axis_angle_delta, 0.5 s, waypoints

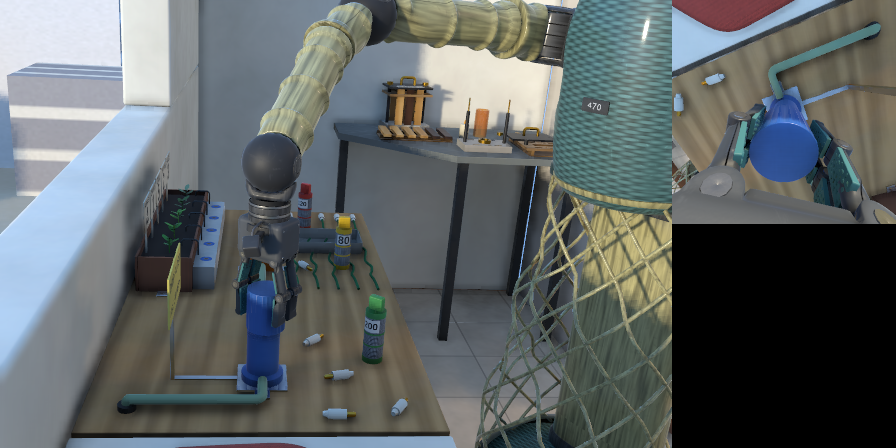R 957 -38 133, 0 0 -100, 34 -94 0, 57. Camera 1539 828 633, -60 -73 -33, -78 62 6

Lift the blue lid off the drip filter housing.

position: -0.6 -3.2 5.4; rotation: -0.03 -0.13 -0.99 1.4; gripper: 4.5
